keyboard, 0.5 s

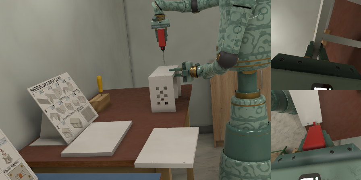R 153 128 2036, 1 100 1, -98 0 22, 42. L 174 305 1822, -90 0 44, 0 100 -1, 17. Base. Camera 1297, -2 21 98, 99 11 0

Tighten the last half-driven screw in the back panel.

R> f7 x10 L> x17
